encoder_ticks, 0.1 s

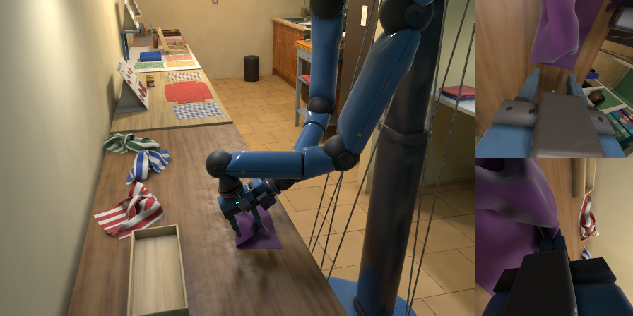R joints -52 -9 83 -59 -50 -7, 434 -6 843, 83 -1 -56, 56 0 83, 7. L joints -11 13 80 4 -112 -79, 430 136 876, -34 0 -94, -94 0 34, 55. Torso joints 792. Base. Camera 647 1065 1540, -18 -89 -42, -98 21 -2
1462,1940,2993,1373,1482,1966,7,1927,2191,2956,2090,774,1151,55,792,0,0,2048

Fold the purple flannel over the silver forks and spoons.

1499,1949,3028,1508,1468,1831,5,1927,2191,2956,2090,774,1151,55,792,0,0,2048
